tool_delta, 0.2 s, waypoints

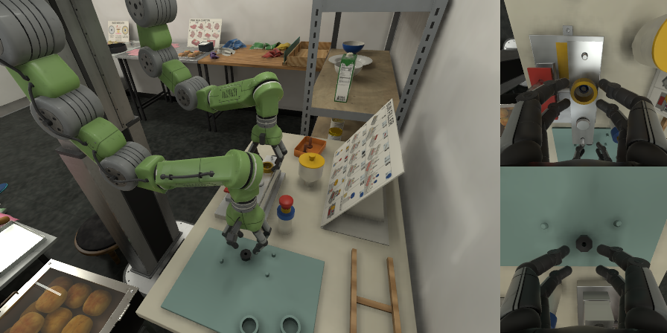R -33 576 401, 0 100 0, -95 0 33, 40, tips 18 -28 147, 18 28 147, -18 27 146, -18 -27 146. L 33 507 659, 0 100 0, 93 0 -36, 42, tips 19 29 146, 18 -29 147, -18 -29 147, -18 29 147. Camera 633, -3 62 79, 100 5 0

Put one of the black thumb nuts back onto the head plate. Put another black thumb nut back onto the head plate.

R500500500500500500499t500500500i500500500m500500500r500500500 L511499479500500488499t499500500i500500500m500500500r500500500
